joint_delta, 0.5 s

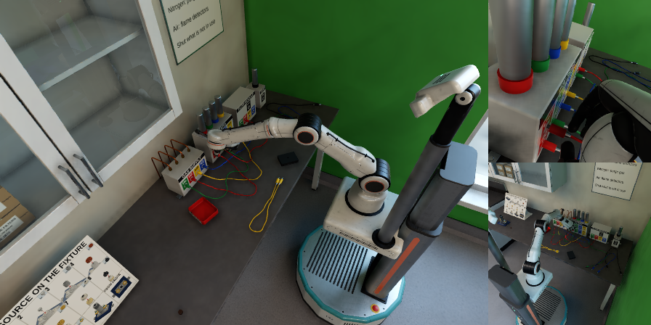R joints -15 49 65 -67 79 108, 828 44 934, 33 0 -94, 0 -100 -1, 7, tips 25 46 154, 25 87 157, 9 62 105, -14 57 91, -30 56 84. Torso joints 507. Base. Camera 70 903 2049, 39 -55 -73, -86 -51 -7

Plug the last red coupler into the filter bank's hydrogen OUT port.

R501499498500502496494t500504500i501495500m500500500r500500502l501500500 B500500500
